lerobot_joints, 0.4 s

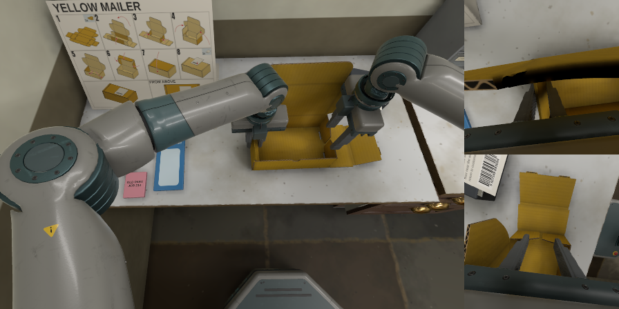R joints 74 18 -72 83 72 -99 152, 667 -65 79, 1 1 -100, -100 1 -1, 57. L joints 88 28 -103 87 87 -74 61, 671 150 32, 4 -1 -100, 3 -100 1, 21. Torso joints 682. Base. Camera 383 211 636, 38 1 -92, -1 -100 -1
{"right_j1.pos": 73.7, "right_j2.pos": 18.1, "right_j3.pos": -72.3, "right_j4.pos": 83.1, "right_j5.pos": 72.5, "right_j6.pos": -99.5, "right_j7.pos": 151.6, "right_grip.pos": 44, "left_j1.pos": 87.9, "left_j2.pos": 28.5, "left_j3.pos": -103.2, "left_j4.pos": 87.3, "left_j5.pos": 86.7, "left_j6.pos": -74.1, "left_j7.pos": 61.2, "left_grip.pos": 17, "t1.pos": 682.5, "forward.pos": 0.0, "left.pos": 0.0, "turn_left.pos": 0.0}

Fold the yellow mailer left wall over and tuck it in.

{"right_j1.pos": 76.4, "right_j2.pos": 15.9, "right_j3.pos": -72.3, "right_j4.pos": 84.2, "right_j5.pos": 74.9, "right_j6.pos": -101.8, "right_j7.pos": 145.6, "right_grip.pos": 25, "left_j1.pos": 88.1, "left_j2.pos": 33.3, "left_j3.pos": -107.2, "left_j4.pos": 105.2, "left_j5.pos": 61.1, "left_j6.pos": -68.7, "left_j7.pos": 82.2, "left_grip.pos": 10, "t1.pos": 682.8, "forward.pos": 0.2, "left.pos": 0.0, "turn_left.pos": 0.0}
